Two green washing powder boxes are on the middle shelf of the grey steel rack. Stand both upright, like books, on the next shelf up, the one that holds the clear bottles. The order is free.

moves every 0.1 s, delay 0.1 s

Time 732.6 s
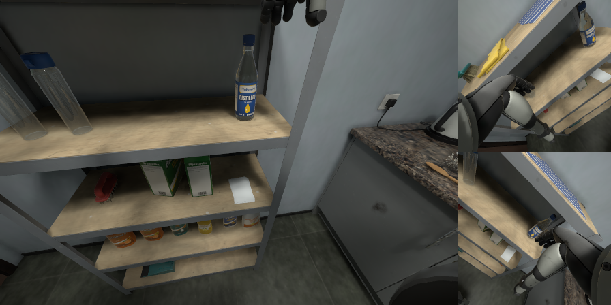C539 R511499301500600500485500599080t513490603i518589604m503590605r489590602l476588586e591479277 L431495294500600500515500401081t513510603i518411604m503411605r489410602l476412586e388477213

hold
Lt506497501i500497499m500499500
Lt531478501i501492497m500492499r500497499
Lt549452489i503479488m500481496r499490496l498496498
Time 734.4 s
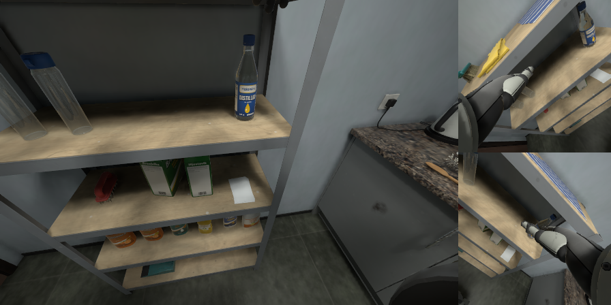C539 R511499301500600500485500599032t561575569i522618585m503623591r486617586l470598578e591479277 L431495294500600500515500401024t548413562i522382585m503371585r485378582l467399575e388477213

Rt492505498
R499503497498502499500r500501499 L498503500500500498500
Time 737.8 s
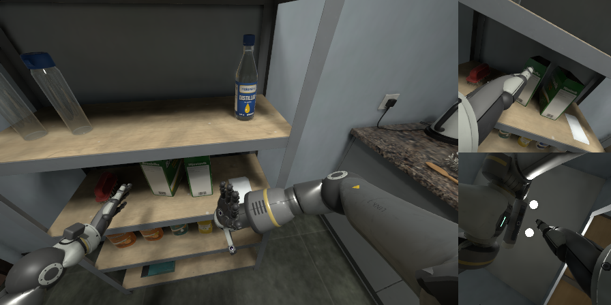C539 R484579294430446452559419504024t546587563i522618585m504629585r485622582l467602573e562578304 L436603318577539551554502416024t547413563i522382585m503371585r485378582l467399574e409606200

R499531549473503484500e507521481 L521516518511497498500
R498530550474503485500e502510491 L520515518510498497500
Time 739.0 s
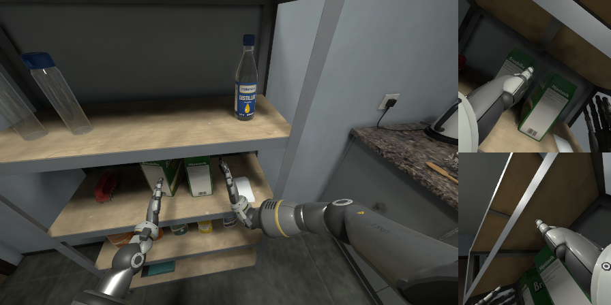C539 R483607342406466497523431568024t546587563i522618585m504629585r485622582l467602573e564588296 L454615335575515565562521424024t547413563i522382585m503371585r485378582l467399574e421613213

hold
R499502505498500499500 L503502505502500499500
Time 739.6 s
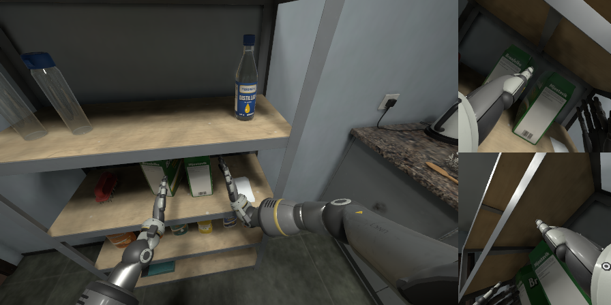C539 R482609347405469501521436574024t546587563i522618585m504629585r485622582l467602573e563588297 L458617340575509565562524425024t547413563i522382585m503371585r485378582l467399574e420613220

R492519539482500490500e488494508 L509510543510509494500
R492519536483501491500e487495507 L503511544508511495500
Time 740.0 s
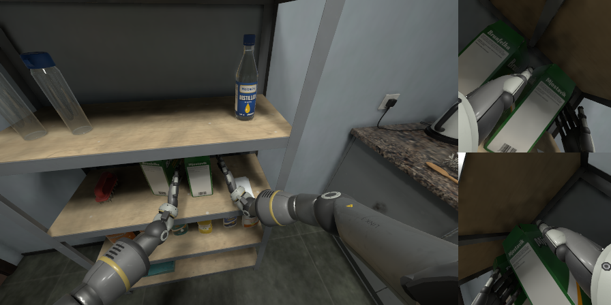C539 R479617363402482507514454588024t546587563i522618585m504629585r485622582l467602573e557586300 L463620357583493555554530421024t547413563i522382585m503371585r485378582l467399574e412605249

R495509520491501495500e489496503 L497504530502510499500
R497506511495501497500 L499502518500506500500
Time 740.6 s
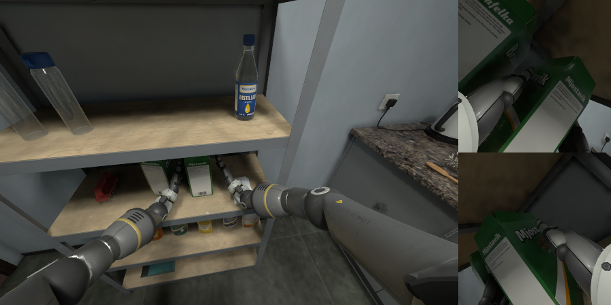C539 R476622372401492510512467593024t546587563i522618585m504629585r485622582l467602573e553584302 L462622371590489541543532415024t547413563i522382585m503371585r485378582l467399574e419596270

hold
R489500498 L509500501
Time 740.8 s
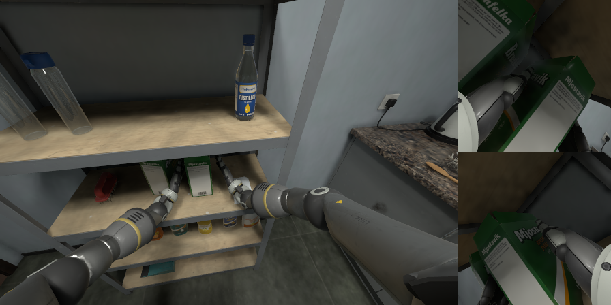C539 R476622372401492510512467594024t546587563i522618585m504629585r485622582l467602573e552585302 L462622371591490541542533415024t547413563i522382585m503371585r485378582l467399574e418596270

R478499496 L518500502
R473498496 L523498503
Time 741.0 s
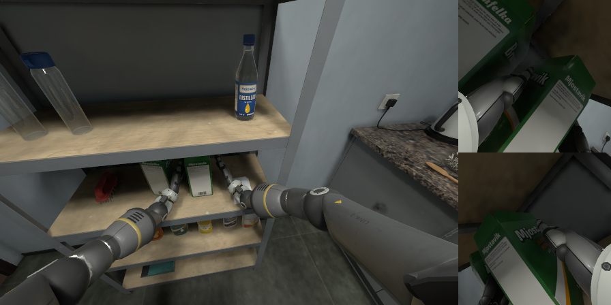C539 R475622372401492510512467593024t546587563i522618585m504629585r485622582l467602573e551585302 L463622371590490541542533415024t547413563i522382585m503371585r485378582l467399574e419596270

R474496496 L525496503i500500499
R476488495i501499501r500499500 L524488502i500503503l500499498
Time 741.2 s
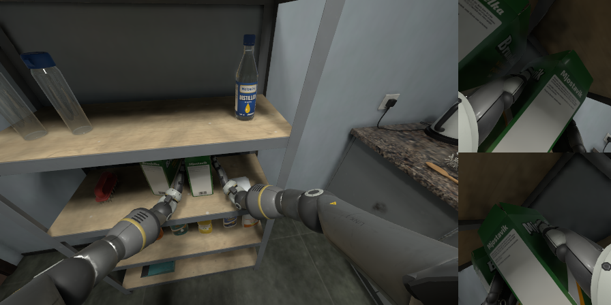C539 R471622372401492511514467593027t546587563i522622580m504632582r485623580l467602573e549586301 L466622371590490543544532416027t547413563i522378580m503368582r485377580l467398573e421597270

R479481491i501496504m500497504l500500499 L521481498i501504504m501505507r501503504l500499499
R480478481t501499501i503496505m501496505r501497504l501497503 L518477488i502504504m502506508l501500500
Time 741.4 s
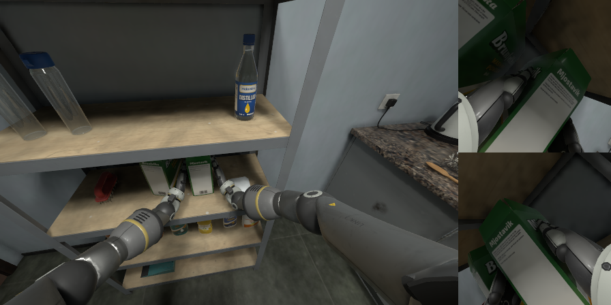C539 R469621372401491515517468593028t545588562i520624576m503634579r484626577l466604571e549586301 L467621372588490546547531417029t546412562i521376577m502366579r483375577l465396571e421598268

R480480469502494499500t502498502i503495505m502495506r502497505l501499501e517491503 L517479475502507501500i503504505m503508510r503504505
R479485455i504495506m502494507r502496506l501497503e519496499 L515485462t502501501i504505506m504509511r503505506l502501500
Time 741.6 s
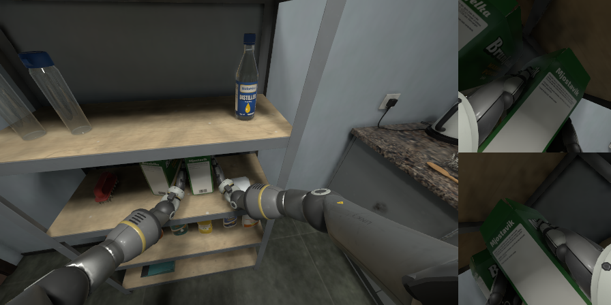C539 R468618370402491516518469593028t545589561i520625576m502634579r484626576l466604570e553585300 L468617370588489547548530417028t545412561i520375576m501366579r483374576l465395569e418599264

R478488446502494498500i504494506m502493509r503495506l501499500e519502494 L513489452502508502500t502502502i504506506r504505507l502502502
R478490441t503497503i504494506m503493509r503494507l502497503e515506491 L512490447503509502500t502502502i504507506m504509511r504507508l502503503
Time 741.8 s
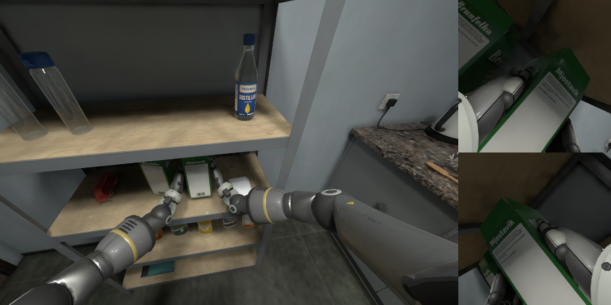C539 R467615363402491517519469593028t545589561i520625576m502634579r484626577l466604571e559585300 L467615363588489546548530417028t546412561i520375576m502366579r483374576l465394568e413601257

R478489441503493499500i505493507m503492510r503494507l502497503e510507491 L512490446i505507507m504510511r504507509l502504505
R477490441503493499500i505493507m503492510r503493508l501499499e506507492 L511491447t502502503m505511512r504508510l502505506
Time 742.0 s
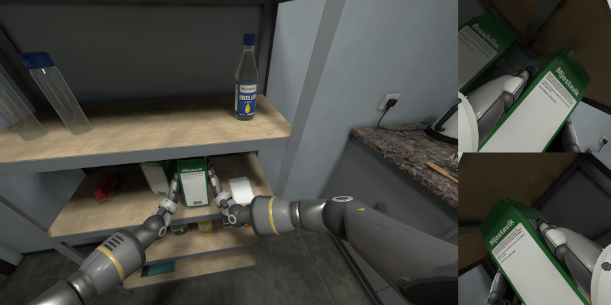C539 R466615352402491519521469593028t546589561i520624576m502633580r484625578l466603571e564588296 L465614352588489545547530417029t546412561i521375576m502366579r484374575l466394567e407602247

R476491441t502497504i505493506m503491510e503508492 L511492447503508502500i504509508r504509511
R476492441t501498504i505494505m503491511r502493508l501499498e499509492 L510493448i504508509m504511513r504510512l502506507
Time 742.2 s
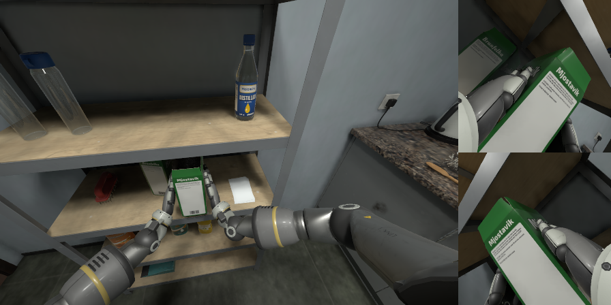C539 R464614341402491520522469593028t546588561i521624577m503633580r485624578l466604572e567590293 L464613341588489545547530417028t547412561i522376575m503366579r484374576l466395568e402603237

R476493441i505495504m502490512r502491510l500500498e496509491 L509494448t502503503i504508509m504512513
R474495442t501497504i504494506m502489513r502490511l500499500e493510491 L507494448i503508510m505512514r504511512l501506506
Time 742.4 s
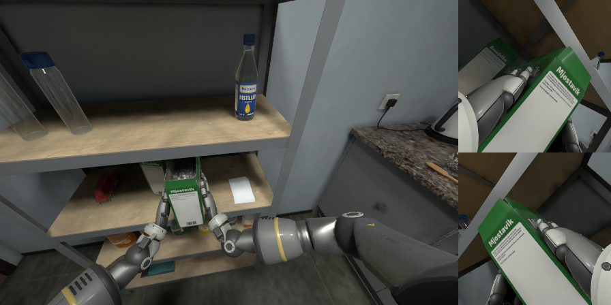C539 R463613330403490521523469592028t547588561i523624576m504633580r486625577l467604569e568593289 L462613330589488545546530417028t547412561i523376575m503367579r485374577l467396569e399601228

R473495443502490498500t502497504i503493507m502487515r502489512l500499501e490510492 L506493448502507502500t501503504i503509510m505513514r504512513
R471494443502489498500i502493508m502485516r501488513l500498502e488510493 L504492449i503509511m505513515l501505506
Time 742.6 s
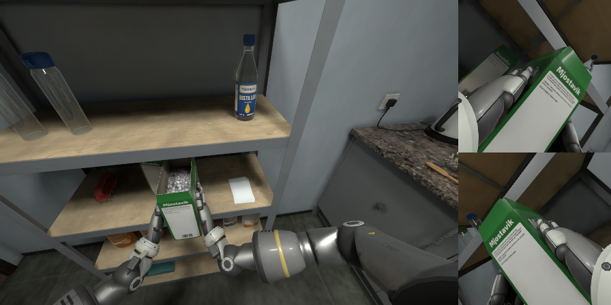C539 R460613319403490521523469592027t547588560i524624575m504634579r485626577l467604567e568597286 L460613319588488545547530417028t547412561i523376576m503367580r485375577l467396570e395599220

R469490444502489498500t501497505i502492509m502484517r501487514l500498503e485510494 L503490450502506503500i503510511m505514515r504513513l501504505
R466485446501488498500i502492510m502483517e483508496 L499484453502506503500t501502504i502510511r504513514
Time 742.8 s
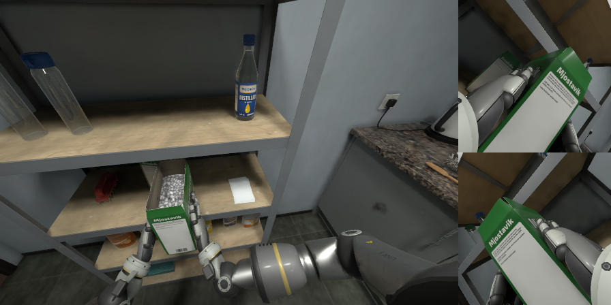C539 R458613308402490520522469592027t547588561i524623575m504633580r485625577l467604568e567600282 L457613308588488546548529417028t547413562i523377577m503367580r485375578l467397570e391595211

R463478450502487498500t502496505i501492510m502483517r501487514l500498503e480506499 L497477457502506503500i502511511m505516516r504514514
R461470457502486498500t502495506i501492510m502482517r502486514l500498504e477503504 L494469465503505503500i502511512m505517517r504514514l501504505
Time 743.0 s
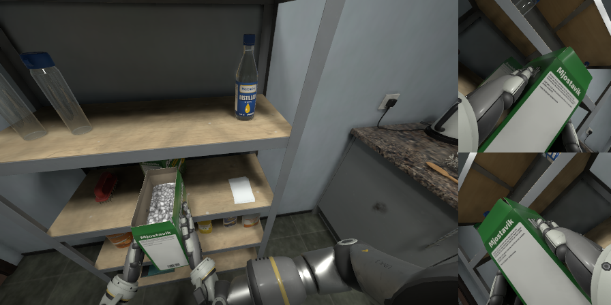C539 R454611298402490519521470593027t547588561i524623576m503633581r485625578l467604569e565603279 L454611298587488549550529418028t547413562i523377577m503368581r485376579l467397571e387589204

R459463464502486497500t502496505r502487513e475500509 L492462472503505503500i502512512r504515515
R459457471503486497500t502496505i501491510m503482517r502487514 L491455480503506503500t501503504i502512513m505518517r504516515
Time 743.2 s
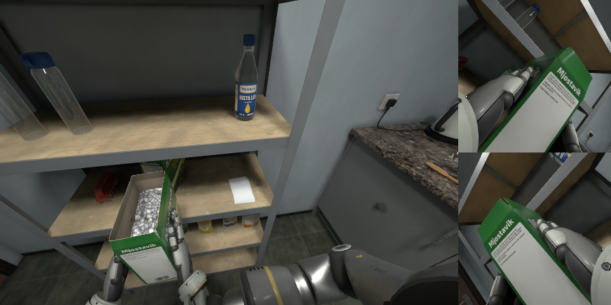C539 R449605290402490517519469593027t546588562i524623577m503632582r485624578l466604569e561605278 L449606290585488551552529420027t547413562i523377578m503368582r485376579l467397571e382580199

R460455476503486498500r502487513l500498503 L493453486i502512512m505519518r504516515
R465461481m503482517r502486514l500498503 L498459491503509504500m505519518r504516515l501503503
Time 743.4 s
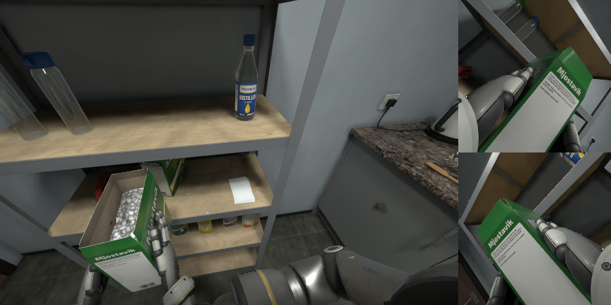C539 R443597286402490514517469594027t547587562i524622578m503631582r485624579l466604570e557606278 L443597285583488554555529422027t547413563i523378578m503368582r485377580l467397572e376569197

R470470485i500491510 L504467495i501511511m504520518r504516515
R477481488i500491510m503481518r502485514l501497504 L510479498502510503500i501511511m504520518r504517515
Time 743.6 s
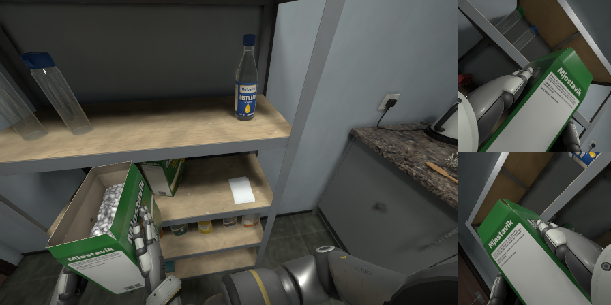C539 R439589283401489513516469594027t546587562i524622578m503631582r485624579l466604570e552606278 L439590283583488555556529423027t547413563i524378579m504369583r485377580l467398573e370557201

Rr502485515e490490516 L515488501
R484496491i500490511m503480519r502484515 Lt500502502i501511512m504521518l500502502
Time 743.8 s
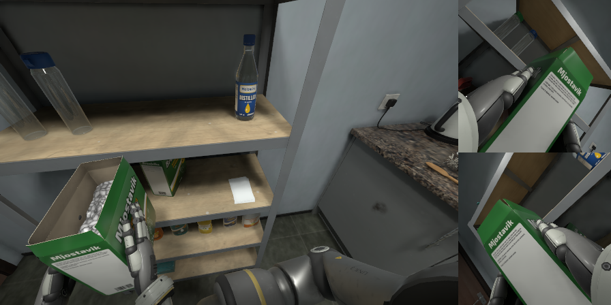C539 R437586282401489513516469594027t546587563i523622579m503631583r485624580l466604571e550606278 L437586282582488556557529423027t547413563i523378579m504369583r485377581l467398573e368551204

R484496491502488497500i500490511m503479518
Rt502497504i500489512m503478519r502483515 Lt500501502i500512513m504521518r503517515
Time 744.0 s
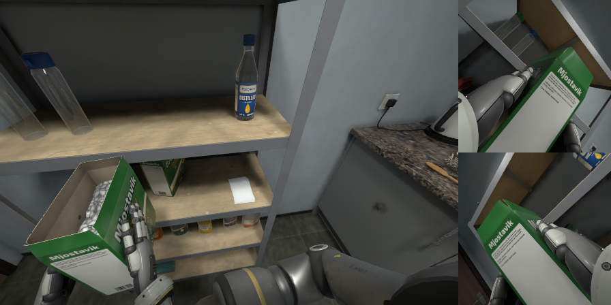C539 R437586282401489514516469594027t546587563i523622579m503631583r485623580l466604571e550606278 L437586282582487556557529423027t547413563i523378579m504369583r485377581l467398573e368552204

Rr502484514 Lt502502502i500513513m504522519l500501502
Rt502497503i500490510m503479518r503484514 L517492501m504523519r504518515l500501501
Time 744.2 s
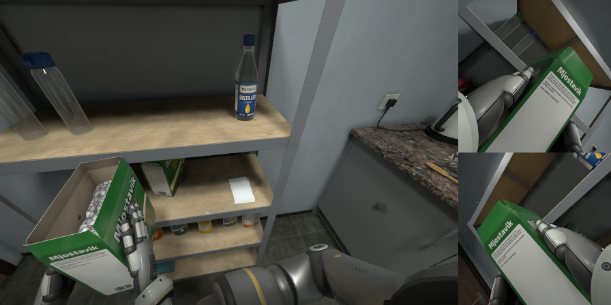C539 R437586282401490513516469594027t546587564i523622580m503630584r485623581l466603572e550606278 L437586282582487556557529423027t547414563i523378580m504369583r485377581l467398573e368552204

R483492491503488498500i500490510m504479518r503484514e497495501 L517488501t500501502i500515513r504518515e499494504
R483484491t502497502i500489511e500493488 L517481501503511504500i500514513m504524519l500501501e500489501
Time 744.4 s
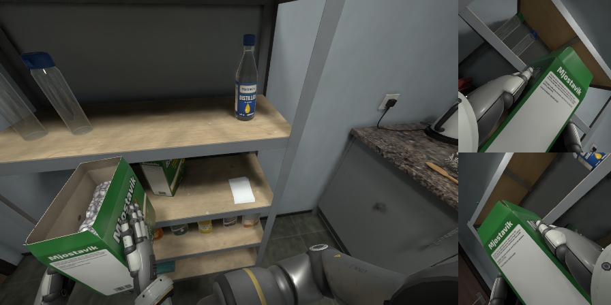C539 R437586282401490514516469594026t546587564i523621581m503630584r484622581l466603572e550606278 L437586282582487556557529423027t547413563i523378580m503369584r485378581l467397573e368552204

R484476490503488497500t502498502i500491510r503483515l500498502e501486483 L518473500i500513512e501484497
R484471489m504479518e499481485 L518467501m505524519e500479497
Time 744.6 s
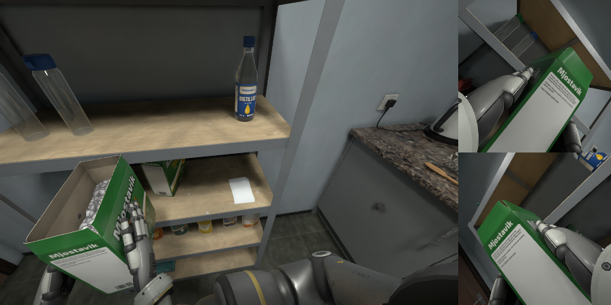C539 R437585284402489514516469594026t546586564i523621581m503630584r484622581l466603572e551608274 L436586283582487556558529424027t547413564i523379580m503370584r485378582l467399574e368551204

R484471490t501499502i500490510e497480488 L517466502i501513512e500476499
R483473492t502498501i500489511e496479493 L517469503i501514512l500499499e500477499
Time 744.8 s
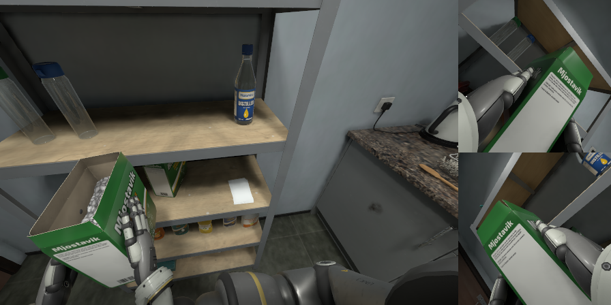C539 R437584286401490514516468593026t546586564i523621581m503630585r485622581l466603571e551610271 L436585286581487556558530424026t547413564i523379580m503370584r485379582l467399574e368552206

R483477492i500490510m505478518r504483515l501498502e496478497 L517473502t501501501m505524519l500499498e501481498
R484478491i500489510e496478498 L517473501i500514513m505525520e501482499
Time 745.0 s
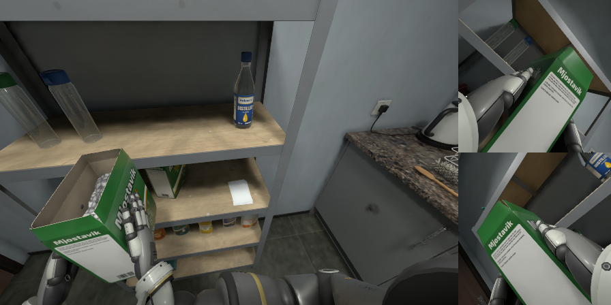C539 R436583288401490514516468593026t546587564i523621581m503630585r484622581l466603572e551612268 L436584287582487556558530424026t547413563i523379580m503370584r485379582l467399574e368552207

R484478490t504498500e495479499 L517473502t501500500l500499498e500481500
R483478491t505498500i499490509m505478518r504483515e495479500 L517475502501512504500l500499497e500481501
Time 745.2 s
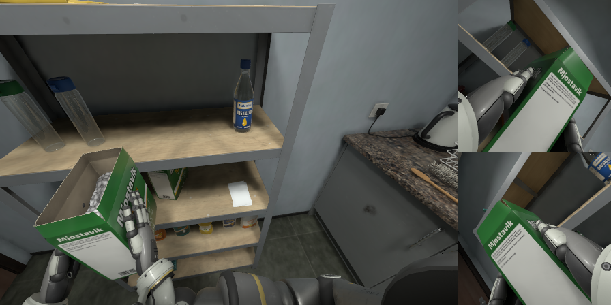C539 R436584289401490514516468593026t546586564i523621581m503630585r485622581l466603572e551613265 L436584289581487556558530424026t547414564i523379580m503370584r485379582l467398574e368553207

R483478491501487498500t506498499i499489510e494480499 L517474502l500499497e500480502
R484479490t500501500m505477518r504482515e494481498 L517475502t499500500m505526520l500498496e500481503
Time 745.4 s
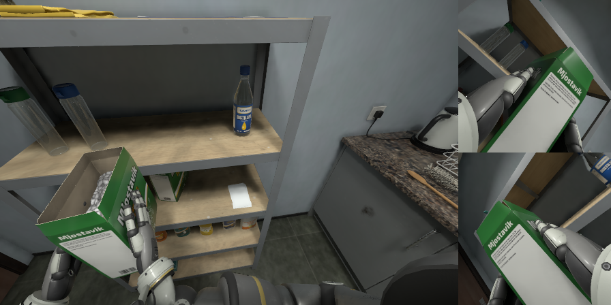C539 R436584290401490514516468593027t548586563i523621581m503630585r485622581l467603572e551614263 L436585289582487556557529424026t547413563i523379580m503370584r485379582l467398574e368553207

R484484490e495482498 L518480501t500500499i500515514l500498495e501486503
R483491490t495502501i499488510e494489501 L517487501r505517515l500497494
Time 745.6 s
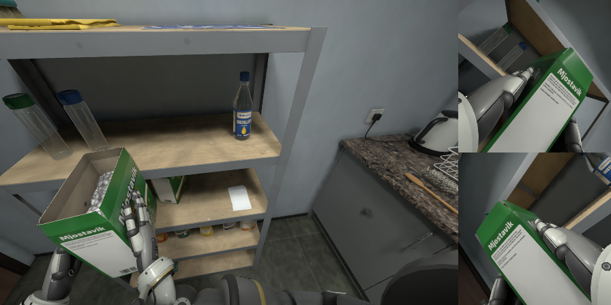C539 R436584290401490514516469594027t550585563i523621581m503630585r485622581l466603571e551615259 L436585289582487556557529423026t547413563i523379580m503370584r485378582l467398573e368553206

Rt497500500m505477518r504482515e494496507 Lm505527521l499497496
Rt499500500i499488511l501498503 Lt500499500l500500501
